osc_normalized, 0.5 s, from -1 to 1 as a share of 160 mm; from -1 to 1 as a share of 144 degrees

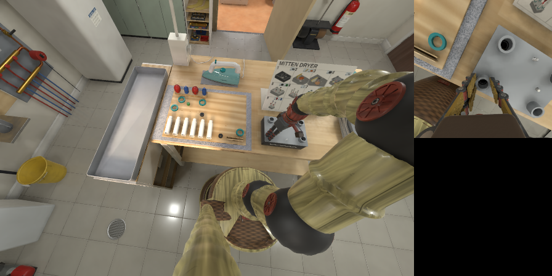R 371 -158 82, -1 0 -100, 46 -89 0, 34. Base. Camera 32 194 795, 38 2 -92, 6 -100 0

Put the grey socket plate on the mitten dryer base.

[0.000, 0.000, 0.000, 0.001, 0.000, 0.000, 0.27, 0.000, 0.000, 0.000]
